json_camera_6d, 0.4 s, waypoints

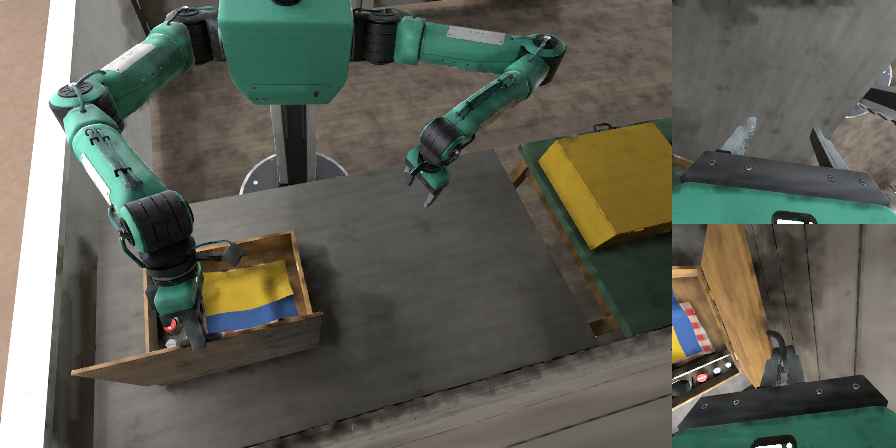R -219 182 615, 11 89 43, 22 40 -89, 9. L 215 -89 1014, -6 45 89, -55 -76 35, 80. Base. Camera 1092, 6 -46 -89
{"right": {"position": [-0.219, 0.182, 0.615], "rotation": [0.969, -0.195, 0.152, 0.220, 0.403, -0.889], "gripper": 0.009}, "left": {"position": [0.215, -0.089, 1.014], "rotation": [-0.832, 0.470, -0.293, -0.551, -0.758, 0.349], "gripper": 0.080}, "base": [0.000, 0.000, 0.000]}

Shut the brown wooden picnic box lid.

{"right": {"position": [-0.245, 0.104, 0.670], "rotation": [0.966, -0.198, 0.163, 0.233, 0.409, -0.882], "gripper": 0.006}, "left": {"position": [0.215, -0.089, 1.014], "rotation": [-0.832, 0.471, -0.293, -0.551, -0.757, 0.350], "gripper": 0.080}, "base": [0.000, 0.000, 0.000]}
